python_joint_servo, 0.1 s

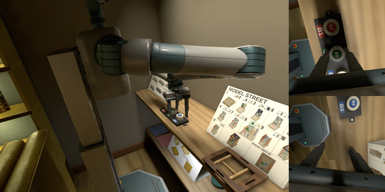R joints 81 23 -112 132 66 -77 38, 373 -69 142, 0 0 -100, 97 -25 0, 80. L joints 54 33 -88 116 -127 97 -6, 445 161 51, 0 18 -98, 100 0 0, 48. Torso joints 831. Base. Camera 21 -786 652, 21 89 -41, 95 -29 -14
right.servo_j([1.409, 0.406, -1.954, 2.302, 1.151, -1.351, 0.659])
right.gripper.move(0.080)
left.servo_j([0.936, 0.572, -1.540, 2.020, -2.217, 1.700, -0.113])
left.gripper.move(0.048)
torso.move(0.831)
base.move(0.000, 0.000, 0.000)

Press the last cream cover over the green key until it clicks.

right.servo_j([1.410, 0.405, -1.953, 2.301, 1.152, -1.351, 0.658])
left.servo_j([0.921, 0.569, -1.550, 2.000, -2.239, 1.679, -0.121])
left.gripper.move(0.037)
